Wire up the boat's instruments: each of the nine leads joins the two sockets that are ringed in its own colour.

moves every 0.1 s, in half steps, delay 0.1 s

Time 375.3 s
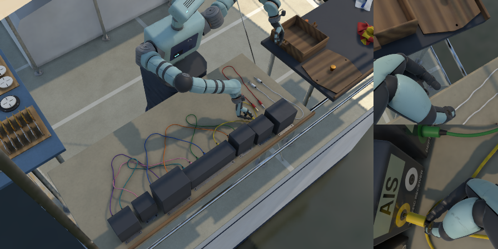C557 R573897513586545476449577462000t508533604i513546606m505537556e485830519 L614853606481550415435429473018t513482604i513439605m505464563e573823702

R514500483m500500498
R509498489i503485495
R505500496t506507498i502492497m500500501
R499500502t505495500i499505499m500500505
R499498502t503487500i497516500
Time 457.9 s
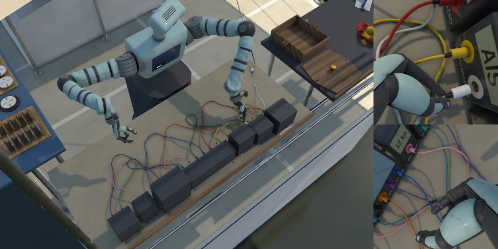C557 R424853460587550495456571445018t513518605i513561605m505536562e342830524 L562898509499546411449423461000t513469605i514454606m505464562e565814592

Lt500496499i500506498
Lt501491497i502511496m500500498
Lt501493498i502510497m500500497
hold
Lt500492498i501511497m500500497
Lt500491497i501512496m500500497
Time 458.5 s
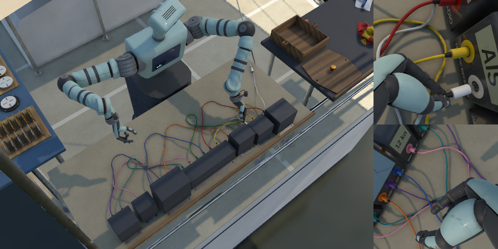C557 R424853460587550495456571445018t513518605i513561605m505536562e342830524 L561898509499546411449423461000t513468605i514454606m505464560e565814592

Lt501489496i502513495
Lt501488496i502513495m500500497
L503496497t501487495i502515494
L506496492m500500497
L511498488
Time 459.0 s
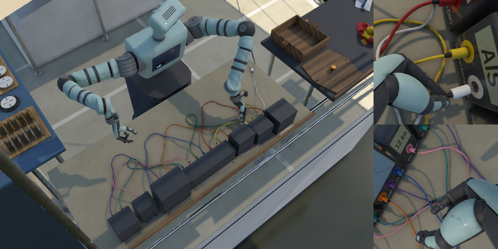C557 R424853460587550495457571445018t513518605i513561605m505536562e342830524 L562898509499546411449424461000t512467605i513454606m505463556e565814592

L514498485m500499498
L515498481
L516498478m500499499
L516498478
L516496483
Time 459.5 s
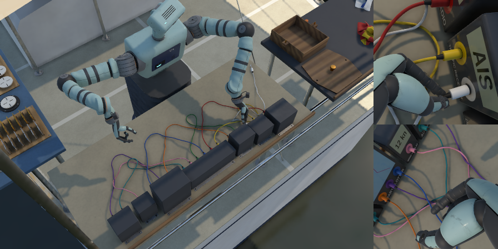C557 R424853460587550495457571445018t513518605i513561605m505536562e342830524 L564898506499546411449424461000t512467604i514454606m505462553e564815591

L512496484498500499500
hold
L506496494t505490497i502513495
L499496502t505500500i501502499m500501504
L495496506t504511501i499490500m500502507
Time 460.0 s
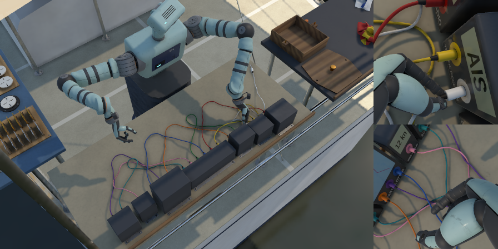C557 R424853460587549495457571445018t513518605i513561605m505536562e342830524 L565898505499546411449424461000t508467604i513454606m505462553e564816590

L497494505t503515500i499485499m500500506
L498494507t502515500i499484499m500500503e497496497
L496496507t501508499i500491499m500500502
L496496507t500503500i500497500m500500502
L498496507m500500503
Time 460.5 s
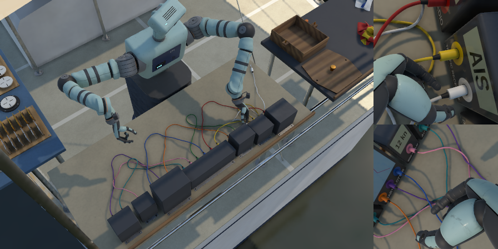C557 R424853460587550495456571445018t513518605i513561605m505536562e342830524 L564898506499545411448423462018t513482604i513439605m506463560e564814590

L498494513i500501500
L495488525i500501500
L493472538
L489456547
L487442552
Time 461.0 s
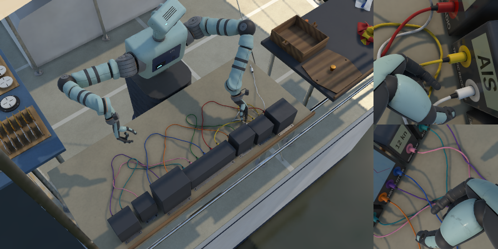C557 R424853460587550495457571445018t513518605i513561605m505536562e342830524 L563895511499545411448423461018t513482605i513439605m506464562e565812595

L486432548e496452549
L488446535
L495474516
L499492504
hold
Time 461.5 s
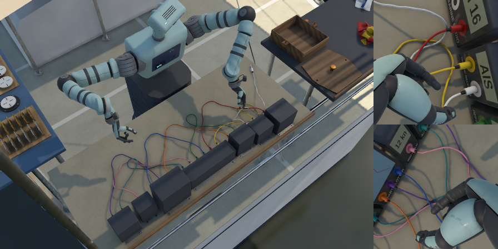C557 R424853460587550495457571445018t513518605i513561605m505536562e342830524 L560882521500545411448423462018t512482605i513439605m506464562e565802606

hold
hold
hold
hold
L501496502
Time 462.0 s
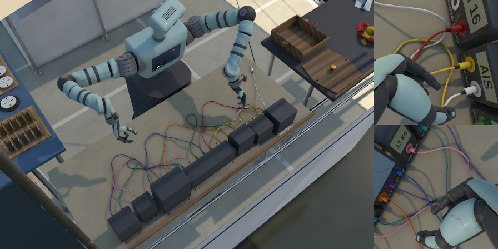C557 R424853460587550495456571445018t513518605i513561605m505536562e342830524 L560882521499545411448423461018t512482605i513439605m506464562e565802606

hold
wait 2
L503496516500484500500
L505494530500468500500
L506494534500462500500
L507496536500462500500
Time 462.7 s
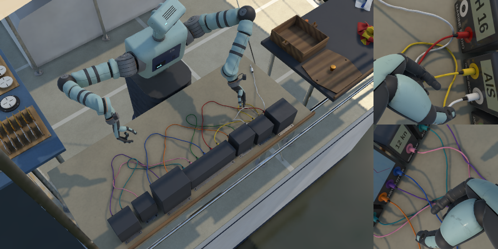C557 R424853460587550495456571445018t513518605i513561605m505536562e342830524 L561881523510545411453423456018t512482605i513439605m506464562e565801606

L509496535500462500500
L509496537500462500500e490490488
L510498539500462500500e490490488
L510498539500462500500
L512498538500464500500
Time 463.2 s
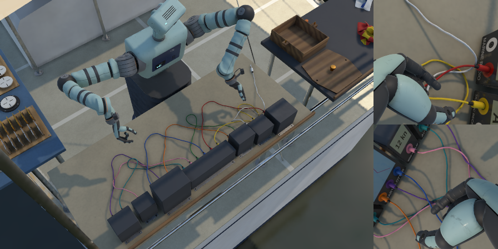C557 R424853460587550495456571445018t513518605i513561605m505536562e342830524 L564881533541545420472423442018t512482605i513439605m506464562e563799604

L512498538500464500500
L513500542500462500500
L513500542500462500500
L513500542500462500500
L515500541500462500500
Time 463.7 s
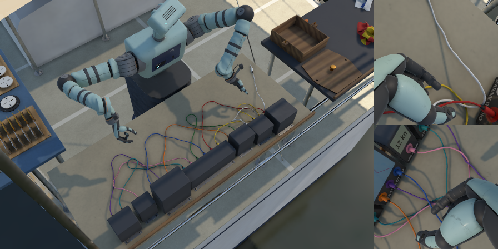C557 R424853460587550495456571445018t513518605i513561605m505536562e342830524 L568881544566545439494423436018t512482605i513439605m506464562e562799604

L515502541500462500500
L515502541501462502500
L515502541500462500500e502504499
L513504542502464499500e501504498
L512504538507466504500e501504498
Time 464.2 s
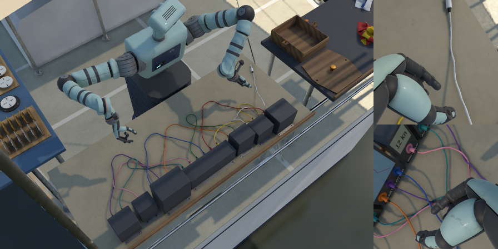C557 R424853460587550495456571445018t513518605i513561605m505536562e342830524 L573882556583545467517423439018t512482605i513439605m506464562e563800605

L513502536514466506500e502508493
L514502533517468509500e506516494
L514504533518470511500e515526502
L514506533518470511500
L514506533516470512500
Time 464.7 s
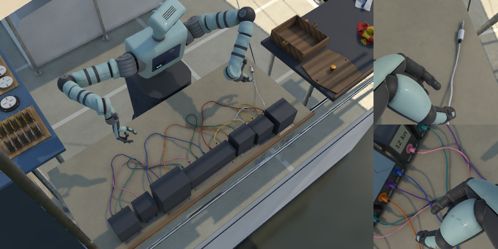C557 R424853460587550495457571445018t513518605i513561605m505536562e342830524 L576884567585553500541433438018t512482605i513439605m506464562e565803605

L514504533515468514500
L514506533515468514500
L512508532513470515500e514526504
L512508532514470517500e517532509
L514508531512470517500
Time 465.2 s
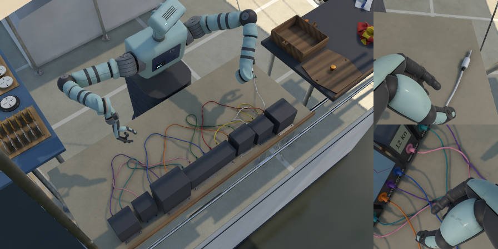C557 R424853460587550495457571445018t513518605i513561605m505536562e342830524 L579887576572561532567449446018t512482605i513439605m506464562e568808606

L514510531512470517500
L513510529510470518500
L513510529508470519500e512528507
L511510530508468519500e517534514
L511512530508468519500
